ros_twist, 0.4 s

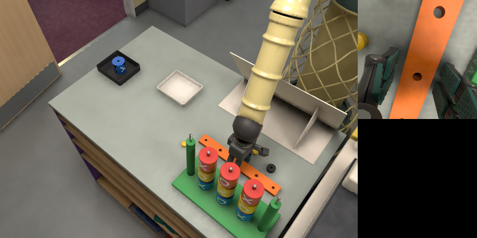R 861 -160 20, 0 0 -100, 98 -18 0, 58. Camera 1402 -37 1045, -48 -32 -82, -52 85 -3

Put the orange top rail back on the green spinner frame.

twist: {linear: {x: 0.001, y: -0.001, z: -0.001}, angular: {x: 0.00, y: 0.01, z: 0.00}}
gripper: {position: 0.030}
